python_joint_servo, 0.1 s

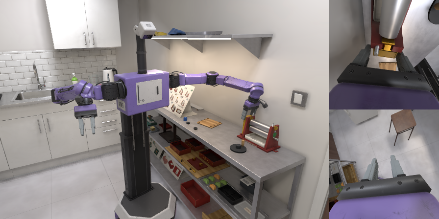R joints 98 128 101 142 54 90 9, 347 -481 283, 54 -20 -82, -35 -94 0, 37. L joints 94 64 79 60 53 119 -54, 511 551 149, -21 3 -98, -18 -98 1, 72. Torso joints 824. Base. Camera 1250 -721 691, -75 57 -33, 60 80 -2
right.servo_j([1.708, 2.232, 1.768, 2.470, 0.950, 1.572, 0.150])
right.gripper.move(0.037)
left.servo_j([1.640, 1.110, 1.371, 1.051, 0.920, 2.069, -0.949])
left.gripper.move(0.072)
torso.move(0.824)
base.move(0.000, 0.000, 0.000)

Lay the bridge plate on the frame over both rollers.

right.servo_j([1.709, 2.233, 1.767, 2.470, 0.951, 1.570, 0.149])
left.servo_j([1.766, 1.110, 1.336, 1.067, 0.869, 2.187, -1.018])
